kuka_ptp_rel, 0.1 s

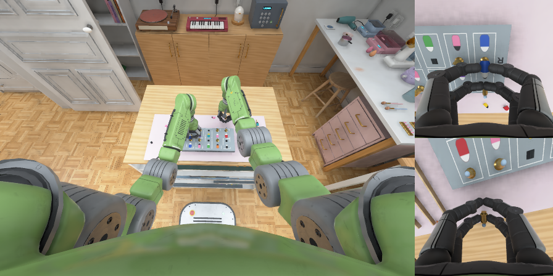R joints -10 37 16 39 143 112 77, 638 -95 62, 0 0 -100, 24 97 0, 0, tips 18 -7 146, 18 6 146, -18 12 147, -18 -13 147. L joints -12 5 37 60 131 134 50, 520 105 55, -6 0 -100, 4 100 0, 10, tips 18 14 130, 18 -12 130, -18 -6 129, -18 6 129. Torso joints 779. Base. Camera 100 1 788, 48 1 -88, 2 -100 0

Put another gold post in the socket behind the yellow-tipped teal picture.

R: PTP_REL {A1 -0.01, A2 -0.08, A3 0.06, A4 0.07, A5 -0.03, A6 0.05, A7 -0.02}
L: PTP_REL {A1 -0.07, A2 -0.36, A3 0.01, A4 0.53, A5 0.13, A6 -0.32, A7 0.28}
L: GRIP(6.0)
L: SET_thumb({thumb_x 0.0, thumb_y 2.2, thumb_z 0.0})
L: SET_index({index_x 0.0, index_y -2.8, index_z -0.4})
L: SET_middle({middle_x 0.0, middle_y -2.0, middle_z 1.0})
L: SET_ring({ring_x 0.0, ring_y 2.0, ring_z 1.0})
